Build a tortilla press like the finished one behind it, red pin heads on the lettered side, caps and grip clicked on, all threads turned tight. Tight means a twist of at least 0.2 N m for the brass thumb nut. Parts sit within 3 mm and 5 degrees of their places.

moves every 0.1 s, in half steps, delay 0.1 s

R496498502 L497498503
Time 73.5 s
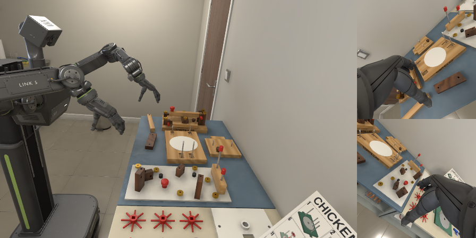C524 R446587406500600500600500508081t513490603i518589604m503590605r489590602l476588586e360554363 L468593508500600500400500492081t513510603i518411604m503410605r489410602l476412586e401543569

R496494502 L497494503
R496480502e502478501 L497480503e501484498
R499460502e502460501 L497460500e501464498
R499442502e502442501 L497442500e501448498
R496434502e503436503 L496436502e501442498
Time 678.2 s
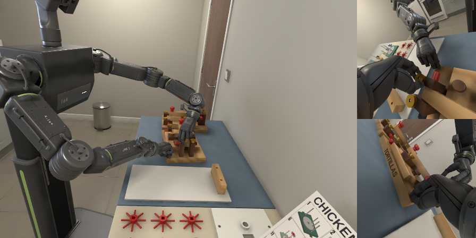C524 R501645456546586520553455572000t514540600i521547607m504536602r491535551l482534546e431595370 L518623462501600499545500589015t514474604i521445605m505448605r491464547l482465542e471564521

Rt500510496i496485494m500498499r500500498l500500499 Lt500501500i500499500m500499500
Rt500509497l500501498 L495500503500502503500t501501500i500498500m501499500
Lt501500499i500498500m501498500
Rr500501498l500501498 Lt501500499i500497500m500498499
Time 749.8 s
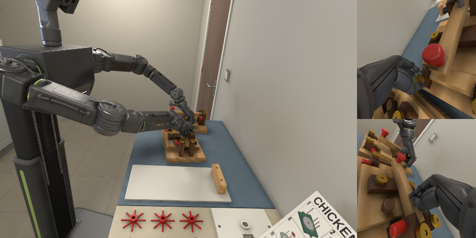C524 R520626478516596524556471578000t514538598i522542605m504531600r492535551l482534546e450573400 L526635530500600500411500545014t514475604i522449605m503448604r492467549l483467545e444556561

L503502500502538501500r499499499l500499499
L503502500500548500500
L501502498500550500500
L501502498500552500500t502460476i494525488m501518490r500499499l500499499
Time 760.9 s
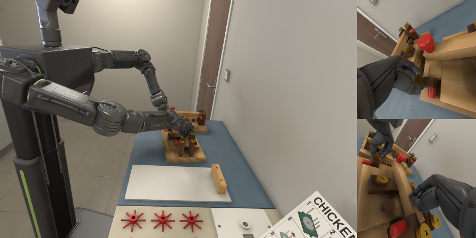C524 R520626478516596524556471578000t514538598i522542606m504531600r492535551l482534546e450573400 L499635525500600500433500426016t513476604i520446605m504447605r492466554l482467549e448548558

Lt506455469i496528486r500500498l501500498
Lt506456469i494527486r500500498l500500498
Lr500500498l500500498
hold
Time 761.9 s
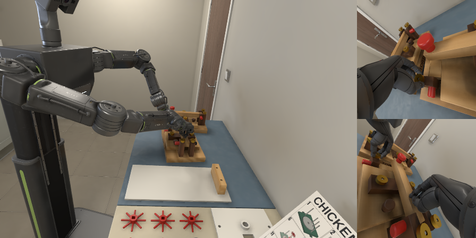C524 R520626478516596524556471578000t514538598i522542606m504531600r492535551l482534546e450573400 L498635525500600500433500426014t514474604i522447605m504448605r492466549l482467544e448548559

L504500501500532500500e465514523
L504500501500534500500r499499499l500499500
L503500500500534500500e464512522
L504500498500534500500
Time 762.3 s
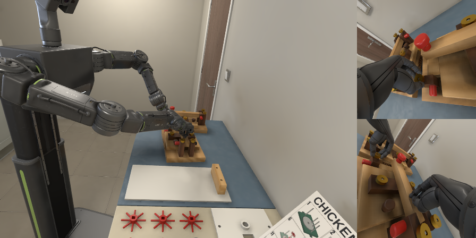C524 R520626478516596524556471578000t514538598i522543606m504531600r492535551l482534546e450573400 L498635525500600500421500439014t514475604i522447605m505448605r492465547l482466543e443550562

L506500499498534499500
Ri499496499 L506500499500534500500
L503500500500534500500
L503500500500534500500
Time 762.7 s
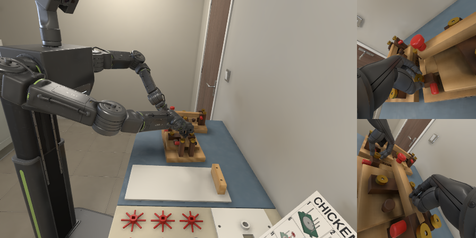C524 R520626478516596524556471578000t514538598i522542606m504531600r492535551l482534546e450573400 L498635525500600500411500455014t514475604i522447605m505448605r491465547l482465543e438551565

L504500498500534500500
L504500498499534502500
L504500498500534500500
L504500498500534500500
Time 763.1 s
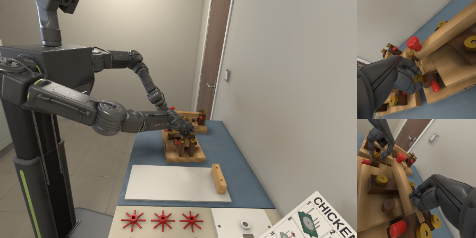C524 R520626478516596524556471578000t514538598i522542605m504531600r492535551l482534546e450573400 L499635525500600500404500473014t514475604i522447605m505448605r491465547l482465543e434551567

L504500498500534500500
L504500498500534500500
L504500498499534502500
L504500498499534502500
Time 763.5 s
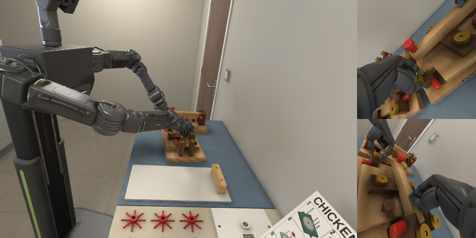C524 R520626478516596524556471578000t514538598i522542605m504531600r492535551l482534546e450573400 L499635525500600501400500492014t514475604i522447605m505448605r491465547l482465543e431551569

Ri499498499 L504500498500534500500
L504500498498532499500
L504500498498530499500t506455469i494528485r500499500
L504498498500522500500
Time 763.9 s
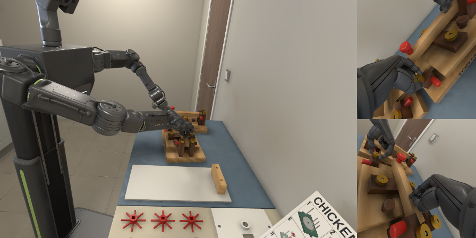C524 R520626478516596524556472578000t514538598i521541605m504531600r492535551l482534546e450573400 L499635525500600500401500511014t514475604i522447605m505448605r491465547l482465543e429550570

hold
hold
hold
hold
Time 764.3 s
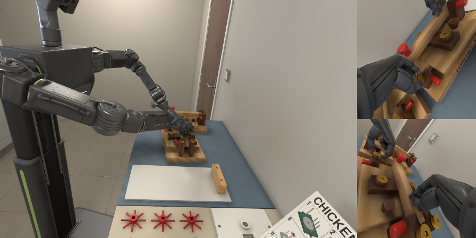C524 R520626478516596524556472578000t514538598i521541605m504531600r492535551l482534546e450573400 L499635525500600500402500521015t514475604i521447605m505448605r491464547l482465543e428550570

Lt503462479i496522490m500517491
Ri500499500 Lt500486496i498508498m500506498
L503500497499500502500t500501500i501500500m499500500
L501500498499502502500i501499500m499499500
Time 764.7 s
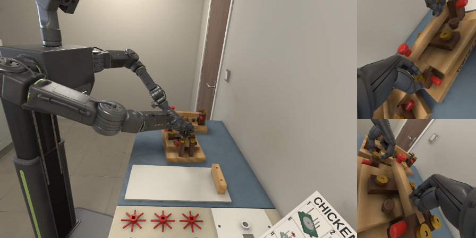C524 R520626478516596524556472578000t514538598i522542605m504531600r492535551l482534546e450573400 L499635525500600500402500521018t513477605i520446606m506447605r491464547l482465543e428550570

Lt501500499i500498499m500498499
L501502498500500500500t501501499i499498499m500498499
L501502498t500505500i499495500m499495500r500501501l500500501
Lt500510500i499490500m500489500r500501504l500501503
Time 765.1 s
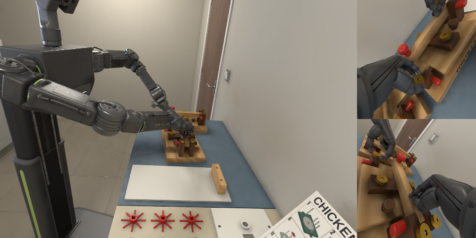C524 R520626478516596524556471578000t514538598i522542606m504531600r492535551l482534546e450573400 L499635525500600500402500521023t514479604i521444605m505444605r491464547l482465543e428550570

Lt499507500i500493500m500491500r500501503
Lt499503500i500497500m501496500r500501505l501502503
Lr500501504l501501503
Lt500499500r500501504l501501502
